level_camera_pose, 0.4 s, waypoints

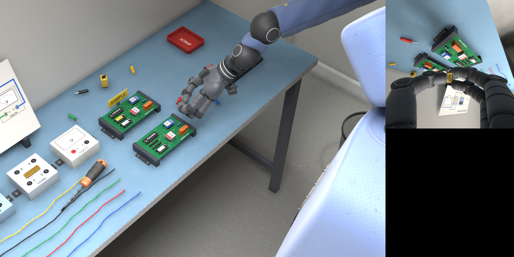R -17 1245 1242, -67 74 -2, 2 -1 -100, 7, tips 0 -16 159, 15 14 160, -15 14 160. Base. Camera 1373, 1 74 68, 100 -1 0
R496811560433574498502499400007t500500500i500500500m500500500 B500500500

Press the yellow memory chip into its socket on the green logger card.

R485815551457590496539515409000t500509495i500493496m500493497
